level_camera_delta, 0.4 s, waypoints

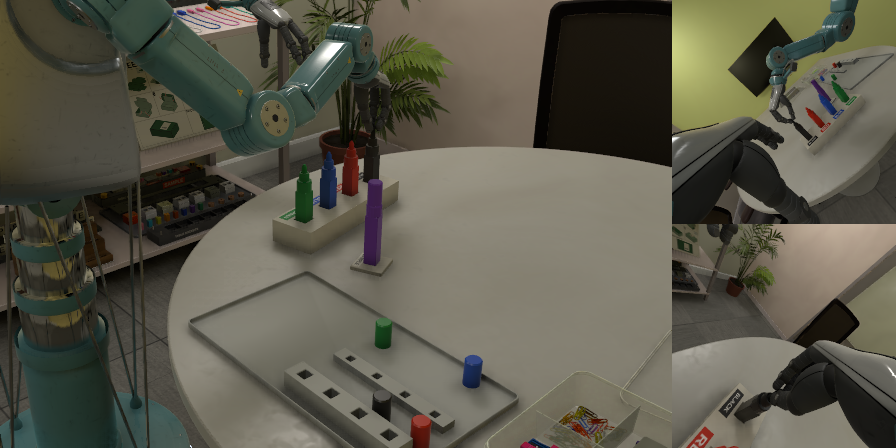R 82 579 1594, 3 100 3, 55 -4 84, 2, tips 15 39 124, 21 57 126, 4 56 125. L -105 513 1801, 19 97 -18, -72 26 64, 96, tips 15 12 123, 21 -106 124, 4 -106 125. Base. Camera 747, 1 45 89, 100 -2 0

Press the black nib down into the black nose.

R500484500500500500518t500490500i500507500m500508500 L500500500 B500500500
